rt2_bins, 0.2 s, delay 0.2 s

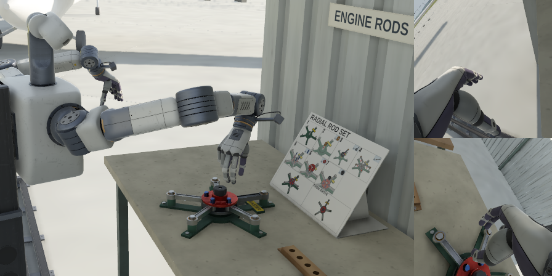R 484 -387 173, 0 0 -100, -89 -45 0, 51, tips 15 14 124, 24 79 125, 6 80 125, -10 40 66, -22 39 60. L 470 451 201, 0 0 -100, -91 -42 0, 96, tips 15 12 123, 21 -106 124, 4 -106 125, -13 -107 122, -28 -104 102. Base. Camera -450 -1586 796, 54 78 -32, 83 -56 3

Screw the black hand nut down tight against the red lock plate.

0 128 122 131 129 129 157 119 128 128 128 128 128 128 128 128 128 128 128 128 128 128 128 128 128 128 128 128 128 0 128 128 128 128 128 128 128 128 128 128 128 128 128 128 128 128 128 128
